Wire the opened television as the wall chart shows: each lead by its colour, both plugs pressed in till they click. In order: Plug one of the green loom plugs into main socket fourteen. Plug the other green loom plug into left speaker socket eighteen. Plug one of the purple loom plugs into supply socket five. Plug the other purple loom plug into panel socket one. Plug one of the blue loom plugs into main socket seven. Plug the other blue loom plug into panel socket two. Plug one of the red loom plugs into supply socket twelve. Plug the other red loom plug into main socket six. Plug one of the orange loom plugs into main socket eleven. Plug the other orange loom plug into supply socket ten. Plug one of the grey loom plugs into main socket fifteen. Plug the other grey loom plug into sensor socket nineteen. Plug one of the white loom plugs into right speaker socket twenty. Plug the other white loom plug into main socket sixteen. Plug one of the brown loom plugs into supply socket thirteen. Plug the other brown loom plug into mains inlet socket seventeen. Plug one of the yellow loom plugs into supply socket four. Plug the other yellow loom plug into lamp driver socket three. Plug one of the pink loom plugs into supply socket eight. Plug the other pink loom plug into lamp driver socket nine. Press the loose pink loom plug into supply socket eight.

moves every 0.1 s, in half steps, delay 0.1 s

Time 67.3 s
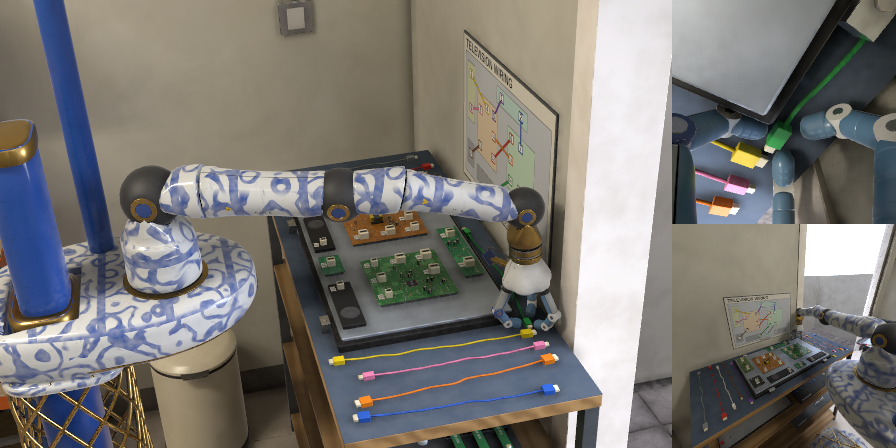C529 R572767613508600502598492519029t500478633i519511632m480511632e486695615

hold
hold
R500500500
R500502500
R501502499
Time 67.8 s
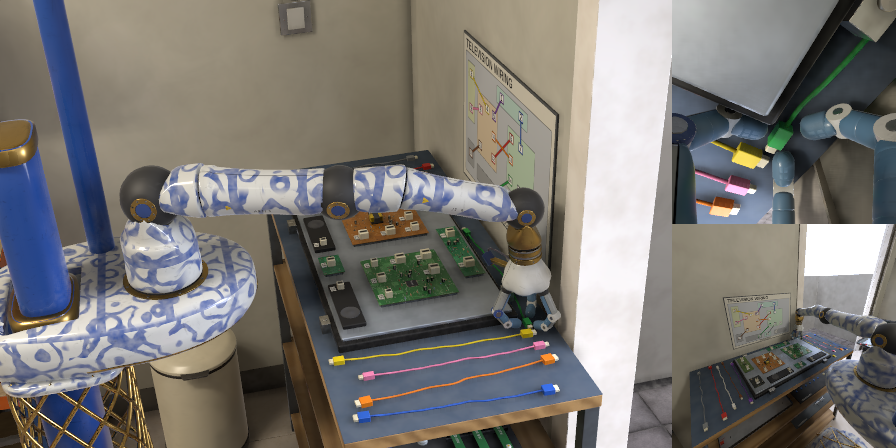C529 R571768613508600502598492519029t500478633i519511632m480511632e486693614

hold
hold
hold
Rt500505500i496498500m504498500
hold
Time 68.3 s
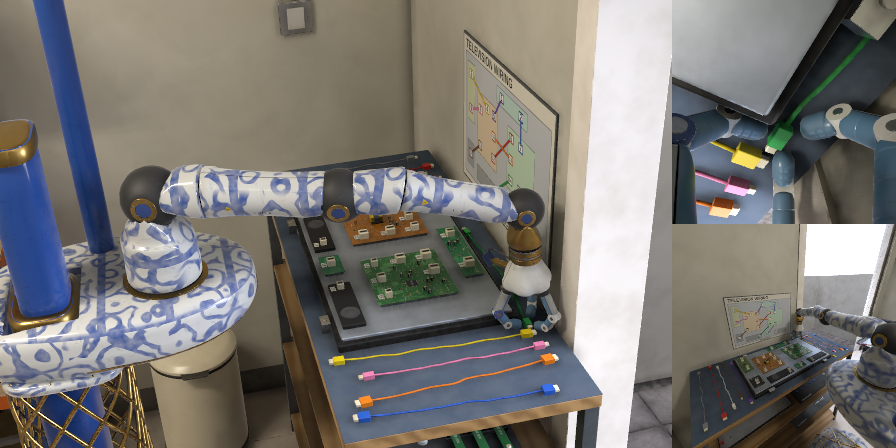C529 R572768613508600502598492519029t500478632i519511632m480511632e486694615

Rt500505500i496497500m504498500
Rt500504500i496497500m504498500
Ri496497500m504498500
Rt500503500i496498500m504498500
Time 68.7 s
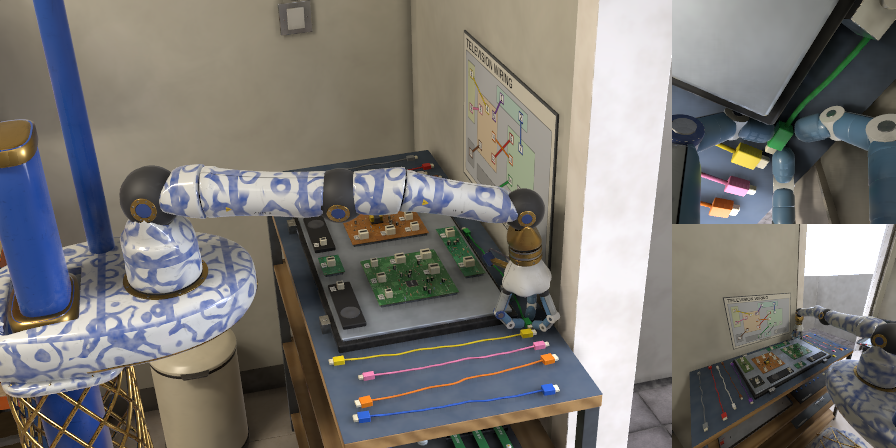C529 R572768613508600502598492519018t500484632i515508633m485509633e486694615

Rt500500499i498499499m501499499
Rt500502498i496498497m504498497
Ri495497496m505497496
Rt500503498
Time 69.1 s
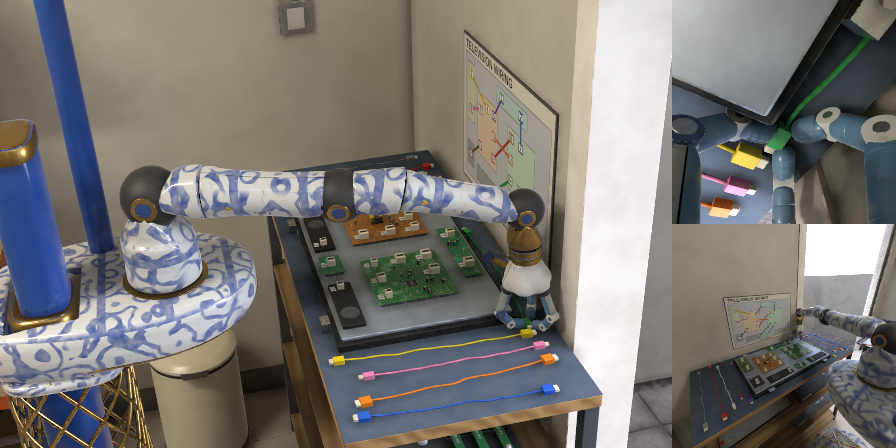C529 R572768613508600502598492519015t500484632i513507632m486508632e486694615

Rt500504498i495497497m505497497
hold
hold
R500492500
R500484500
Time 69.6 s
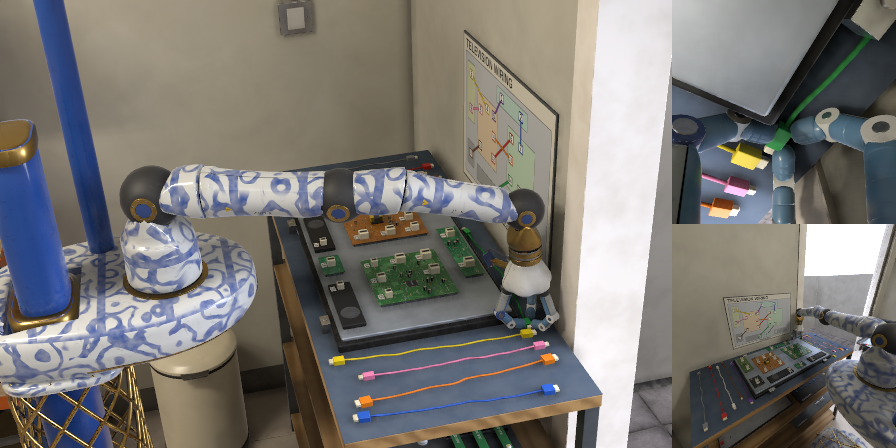C529 R572768613508600502598492519015t500484632i513507632m486508632e486694615

R497480500
R496482499
R496490499
hold
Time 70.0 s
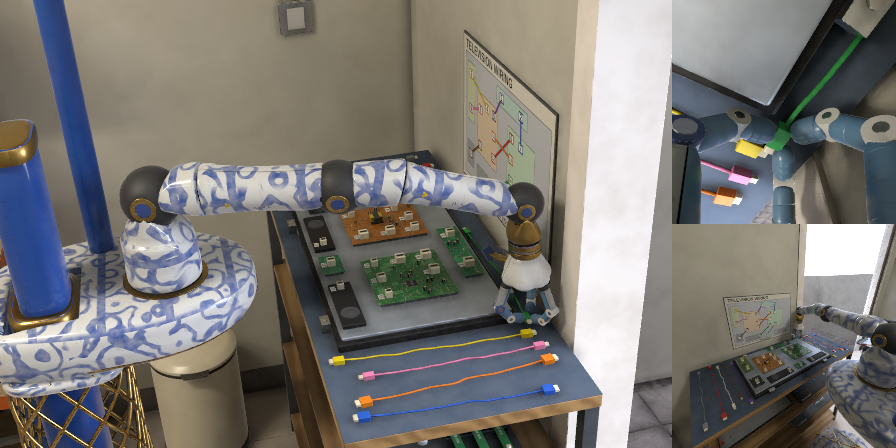C529 R571764613508600502598492519015t500484632i513507632m486508632e486689613

hold
R498494496
R497488492
R492484479
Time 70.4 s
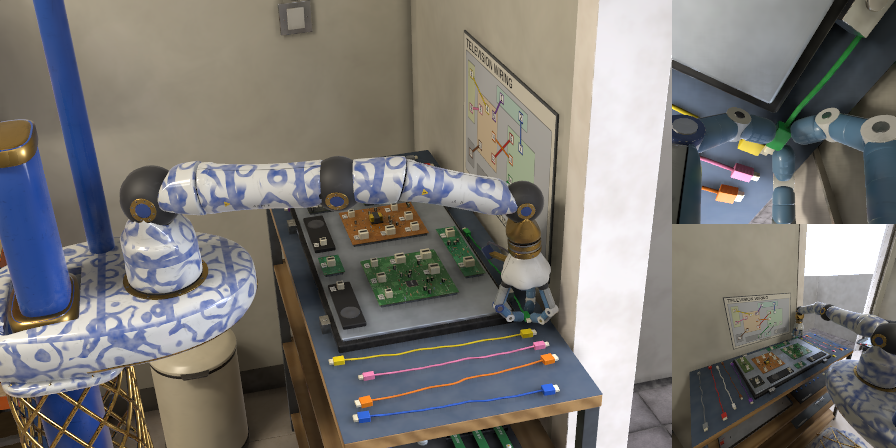C529 R571764613508600502598492519015t500484632i513507632m486508632e486687613

R484482467499502501500
R478484450499504501500
R473488437501506501500i496496497
R470494429501506501500
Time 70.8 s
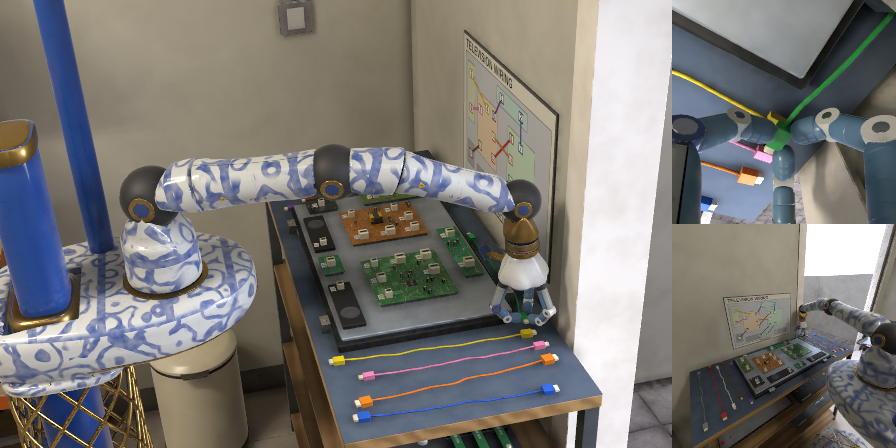C529 R567760604508600501598492517015t500484632i513507632m486508632e483676605

R468498425500506500500
R467498424500508500500
R467500424500508500500
R470504429500506500500
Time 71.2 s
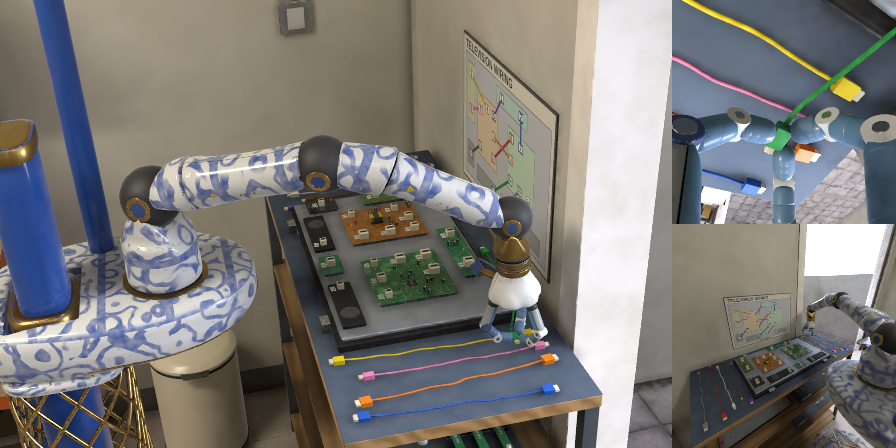C529 R561760589508600501599492513015t500484632i513507632m487508632e480670598

R472508433499506501500
R475516447m504496498
R483524460500504500500
R489528474
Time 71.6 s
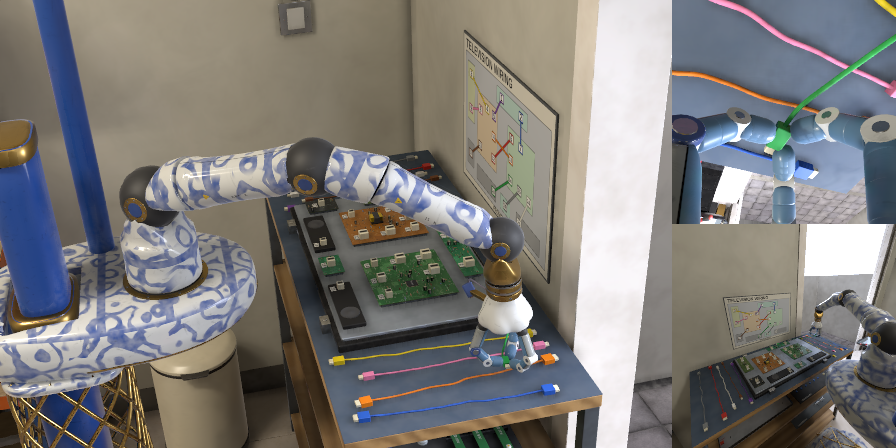C529 R555762575508600501599492509015t500484632i513507632m487508632e477668590

R492528488
R498518496
R500510500
R500504500
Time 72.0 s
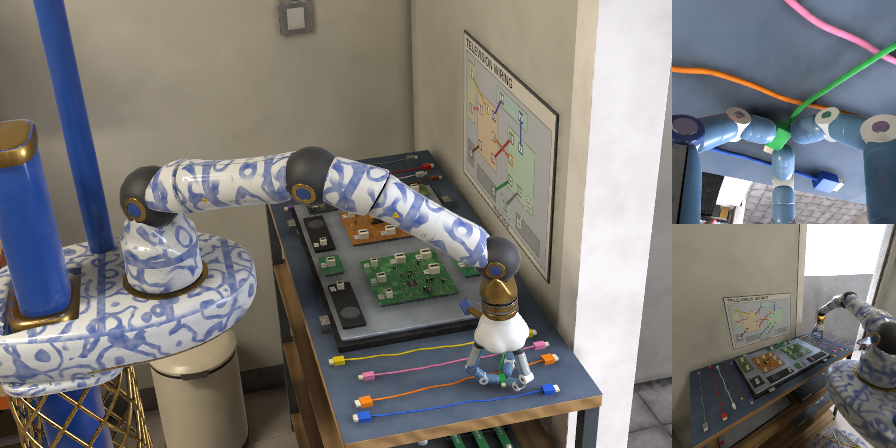C529 R554767571508600501599492507015t500484632i513507632m486507632e477671588

hold
hold
Rt500503498i497497498m503498498
Rt500501499i499499499m501499499
Rt500499500i501500500m499500500
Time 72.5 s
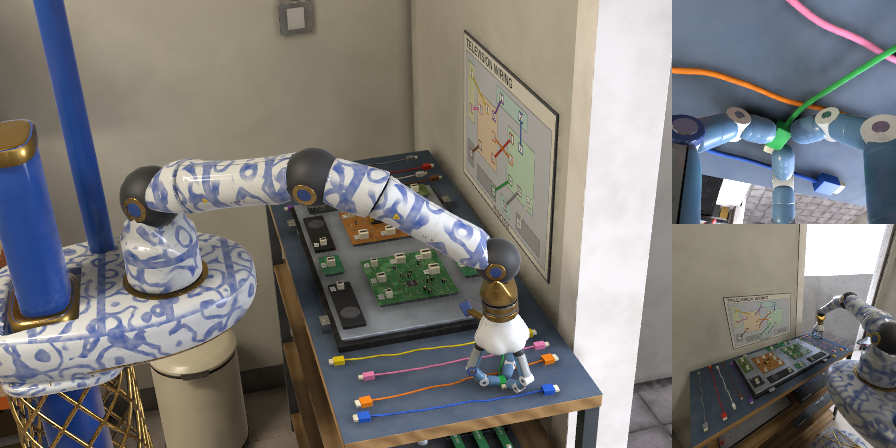C529 R554768571508600501599492507015t500484632i513507632m486507632e477672588

Rt500499500i501501500m499501500
Rt500498500i502501500m498501500
Rt500498500i502501500m498501500
Rt500495500i505503500m496502500
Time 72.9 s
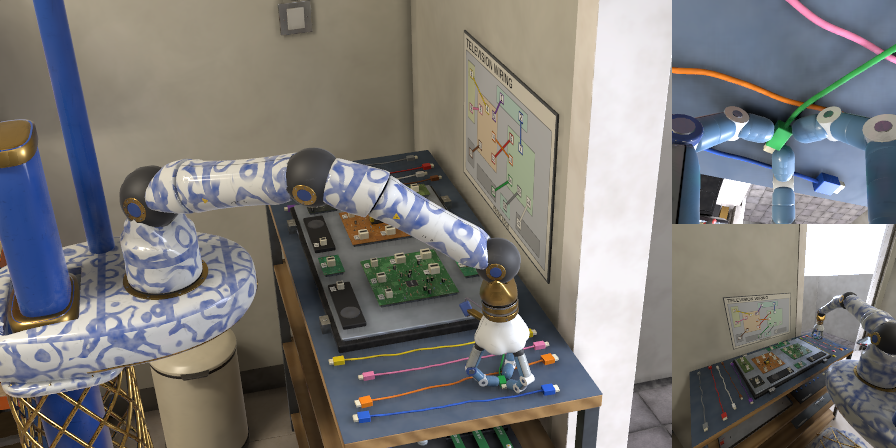C529 R554768571508600501599492507018t500482632i514508632m485508633e477672588

Rt500496500m496502500
Rm497502500
hold
hold
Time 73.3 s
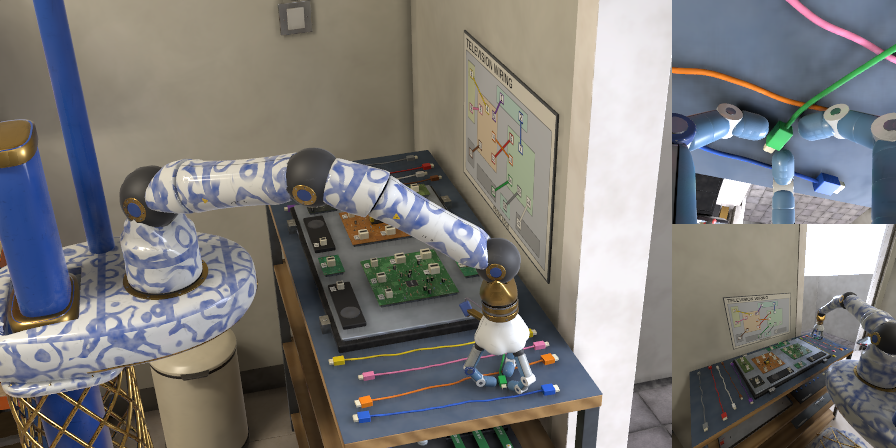C529 R554768571508600501599492507028t500478632i519510632m481510633e477672588

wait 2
R500488500
R500476500
R500472500
R500472500e493488493
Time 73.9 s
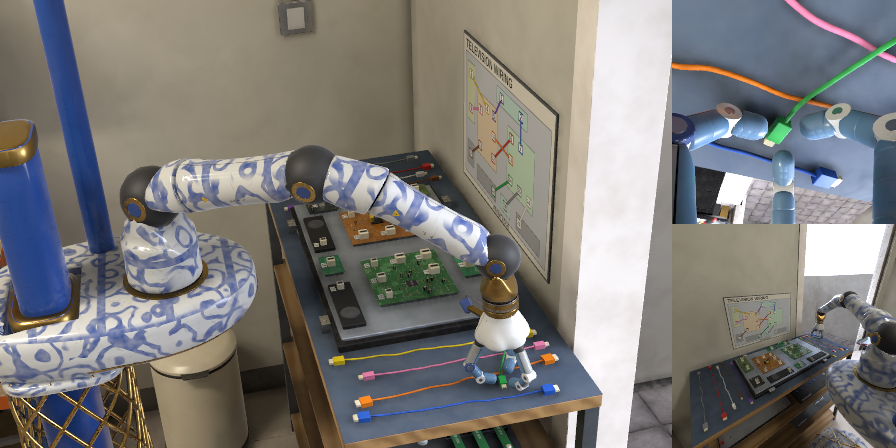C529 R554765571508600501599492507028t500478632i519511632m481511633e476670588

R500482500
hold
hold
hold
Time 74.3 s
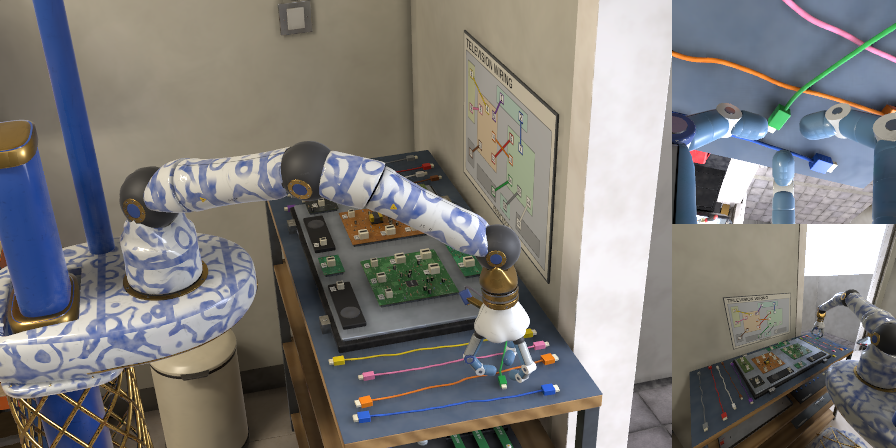C529 R554762571508600501599492507028t500478632i519511632m481511633e475668587

R500494500
R500488500500502500500
R499482501496512499500
R500478503490524499500
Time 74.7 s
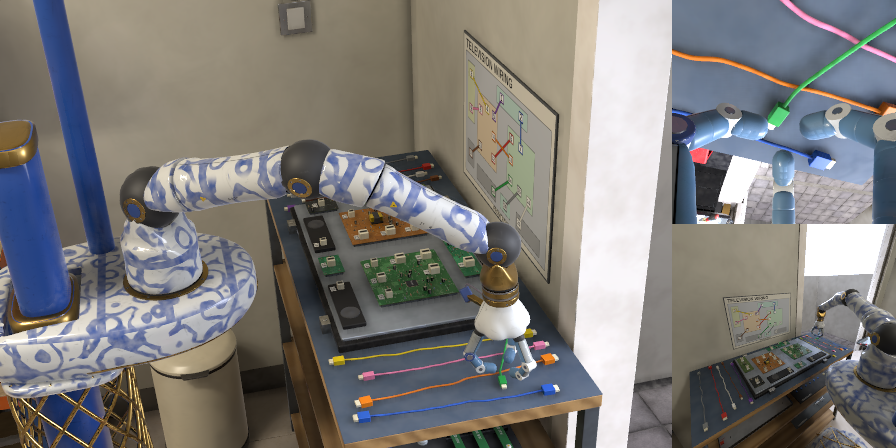C529 R554760571508600500600492505028t500478632i519511632m481511633e475668587

R499480504487538499500
R500484506481552497500
R499490507478562494500
R498492509477566490500
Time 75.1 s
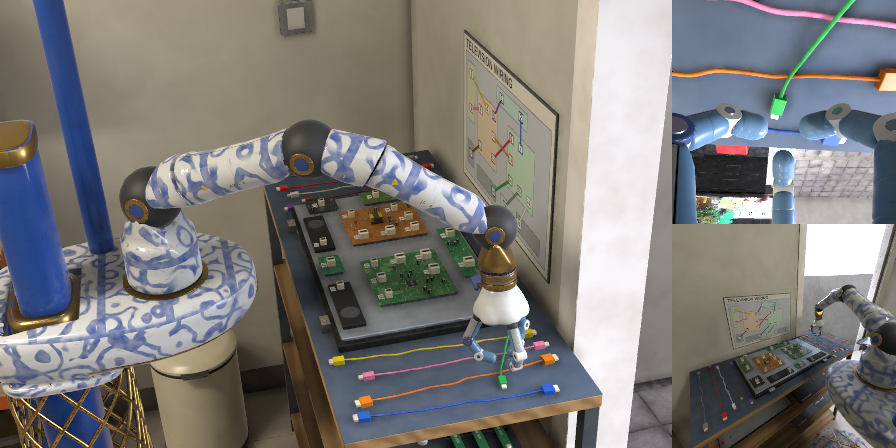C529 R554756571507599486596489474028t500478632i519511632m481511633e476662594

R499492507475566486500
R499492507475564483500
R499494507474564479500
R499496507473564476500
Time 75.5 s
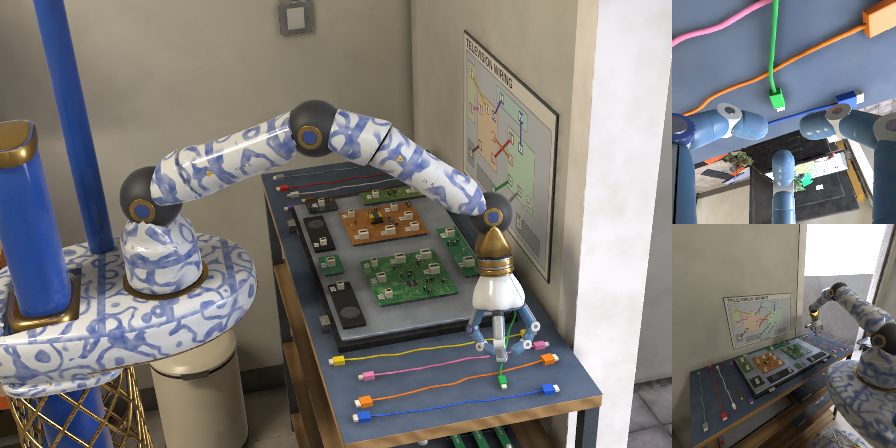C529 R553755572506594466569471434028t500478632i519511632m481511633e478659608

R499496510475562471500
R500496508475558471500
R499496507476552473500
R500498506480542474500
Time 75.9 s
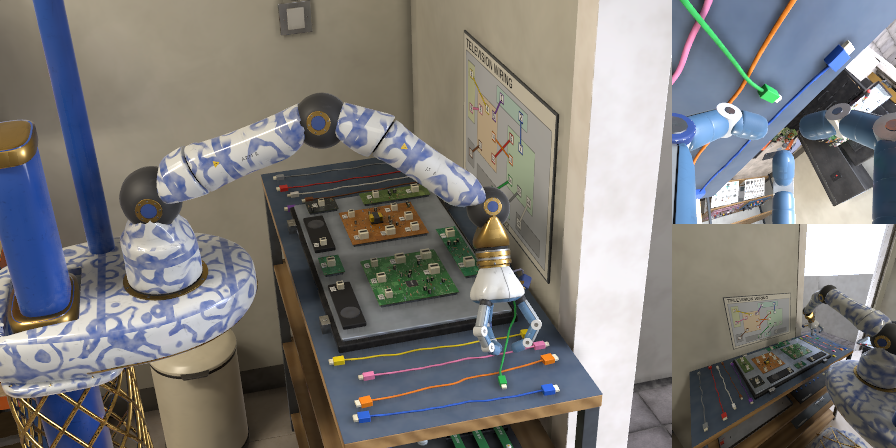C529 R553754573504585447526448419028t500478632i519511632m481511633e480662623

R500498506485528481500
R500498503491516489500
R499500501496508496500
R499500499
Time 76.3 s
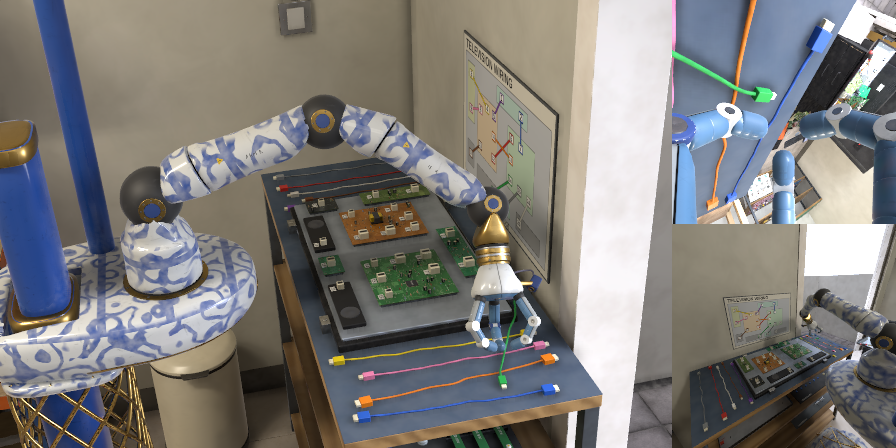C529 R553754574503579439503439421028t500478632i519511632m481511633e481666631

hold
hold
Rt500506503i492496502m508496502
Rt500509507
Rt500516499i492496502m507496502
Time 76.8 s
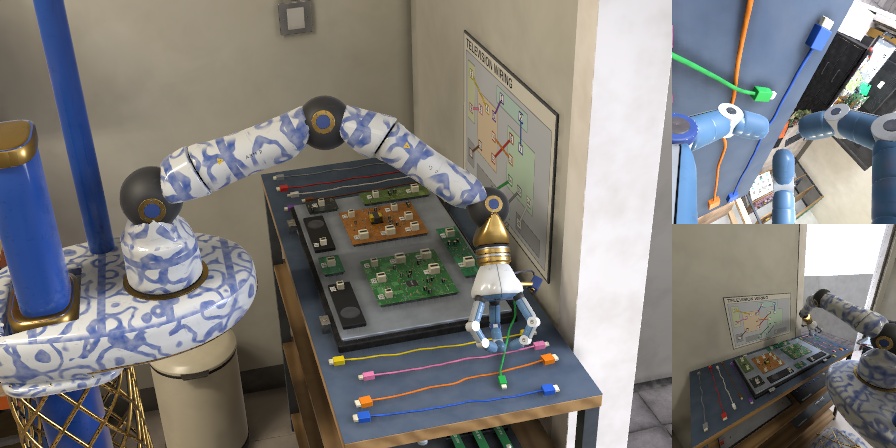C529 R553754574502579438503438421023t500480634i517509634m483509634e481667631

Rt500522488i498499504m502499504
Rt500522487i501501505m499501505
Rt500521485i503502505m497502505
Rt500518484i504502505m496502505
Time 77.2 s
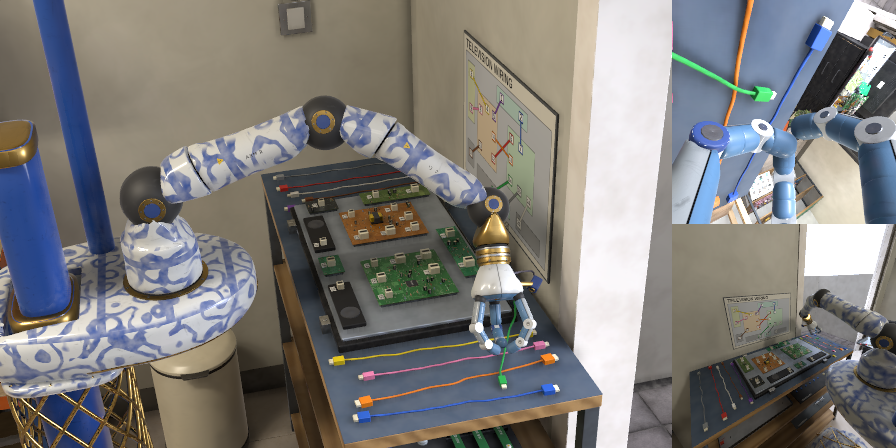C529 R553754574502579438503438421010t500507624i514508639m486508639e481667631

Rt500517483i504502505m496503505
Rt500515483i505502504m495503504
Ri505503504m495503504
Ri504502503
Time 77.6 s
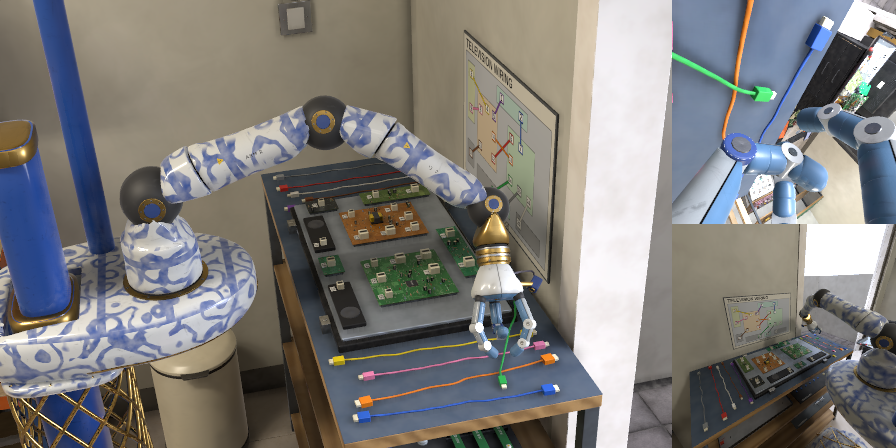C529 R553754574502579438503438421029t500525606i518510644m481511644e481667631

Rm498501502
R500502500t500501500
R499510501
R497520503
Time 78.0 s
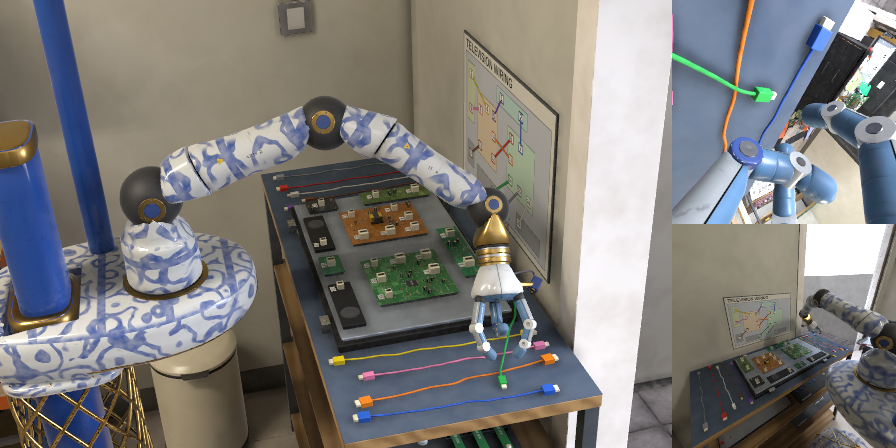C529 R553754574502579438503438421036t500528602i521512646m479513646e481667631

R497534503501500499500
R499542504503502500500
R500540503
R499532501
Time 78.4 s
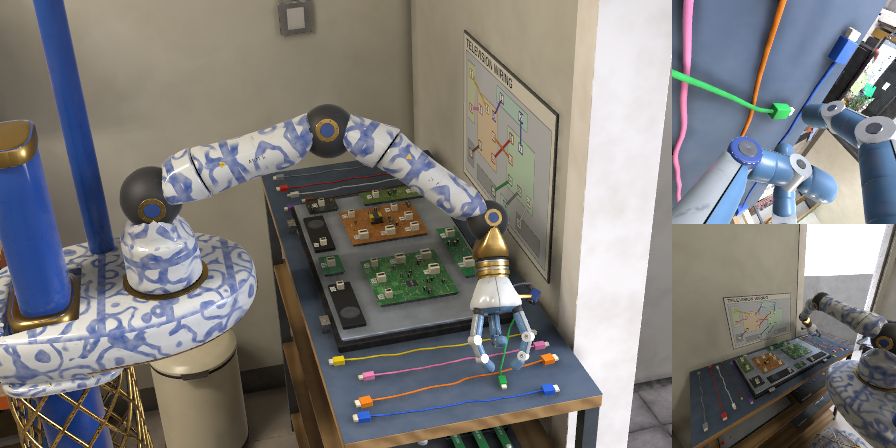C529 R552763575502579439502439421036t500529602i522512646m479512647e483672631

R499520501
R500512500
hold
hold
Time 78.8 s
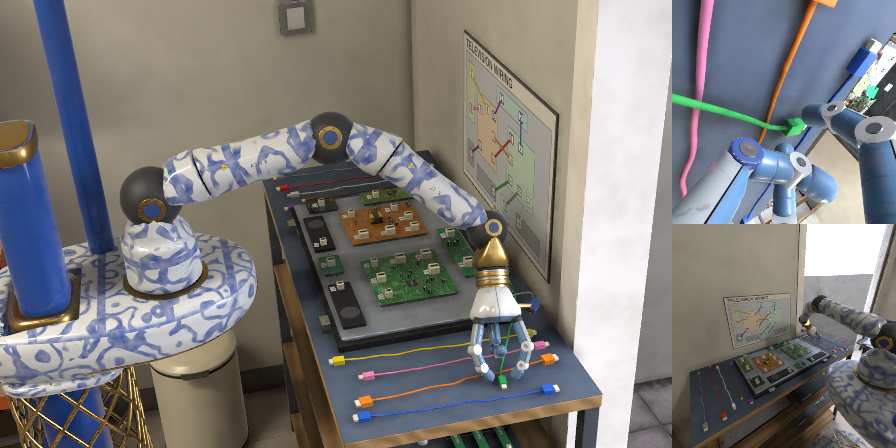C529 R552766575502579439502439421036t500529603i522512646m479512647e484674631

hold
hold
Ri491495500m509495500
Ri492496501m508495501
Ri492495501m508495501
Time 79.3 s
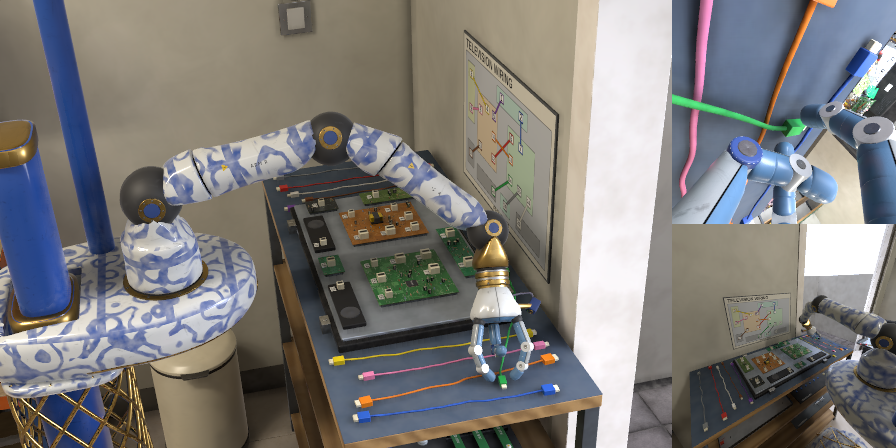C529 R552766575502579439502439421032t500529603i519511647m482511647e484674631

Ri490494499m510494499
Ri491495498m509495498
Ri490495497m510495497
Ri486494495m514493494
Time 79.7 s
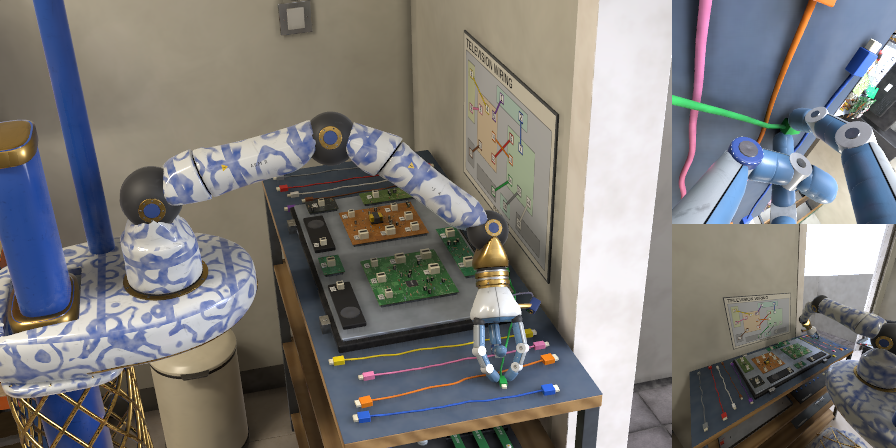C529 R552766575502579439502439421021t500529602i512506648m488506648e484674631

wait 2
Rm514496494
Rt500500499
hold
R499500501
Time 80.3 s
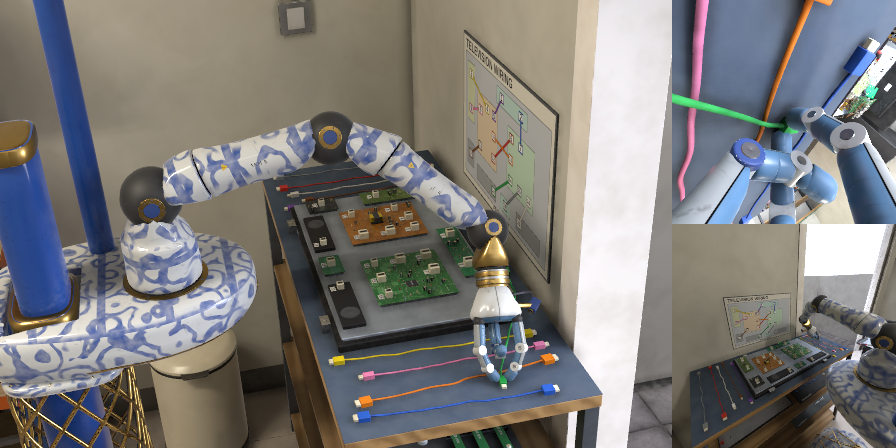C529 R552766574502579439502439421019t500529602i511504649m489504649e484674631

R499488501
R500476500
R499468499
R500468500
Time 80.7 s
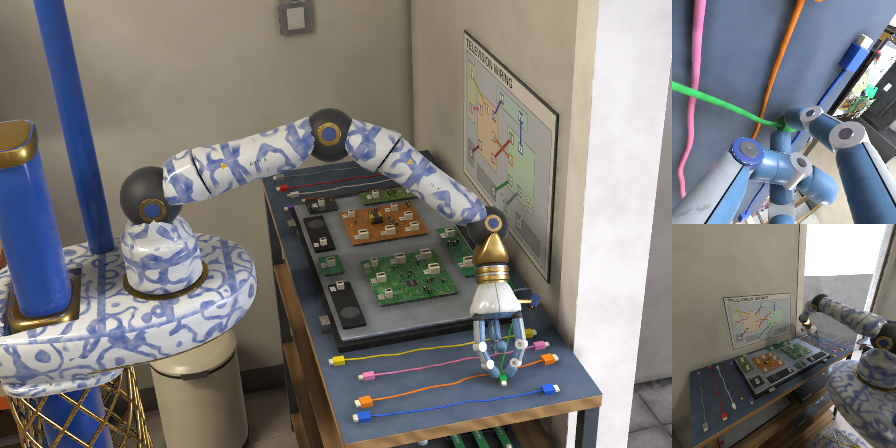C529 R552762575502579439502439421019t500529602i512502649m489503648e483671632

R500478500
R500492500
hold
hold
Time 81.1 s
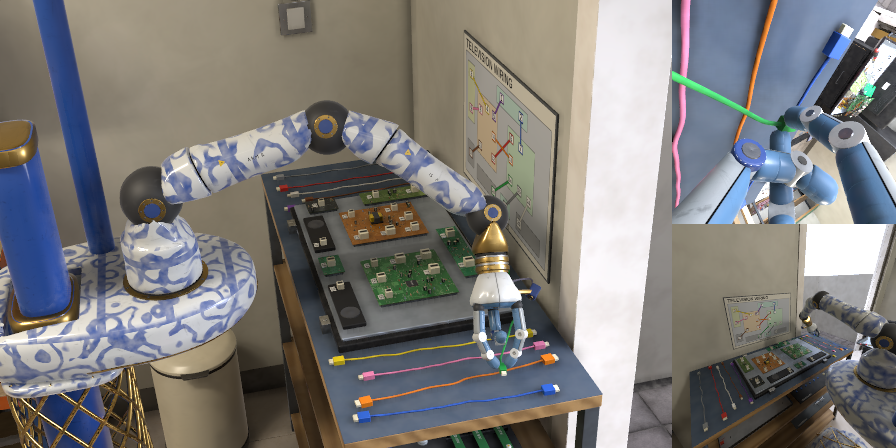C529 R552758575502579439502439421019t500529602i512502649m489503648e482669632

R499494501
R496488504
R493478510503500500500
R491468516
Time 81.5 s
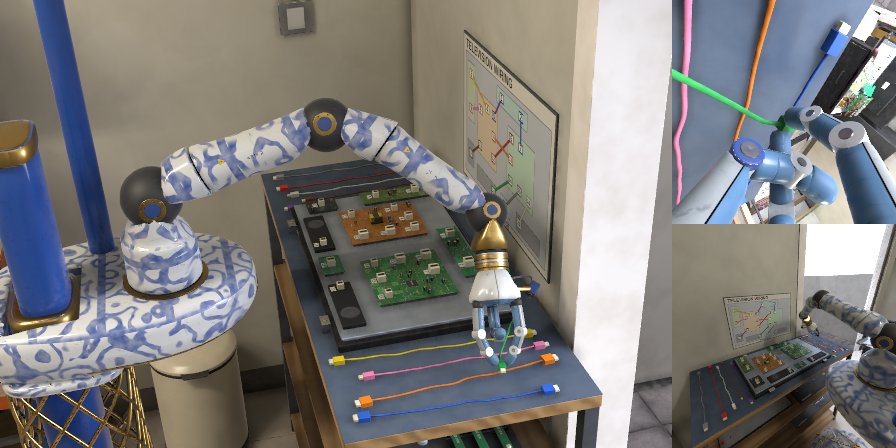C529 R551757575502580440502439420019t500529602i512502649m489503648e482668632

R488456522
R484446526503500500500
R480436531504502501500
R476426535504502501500
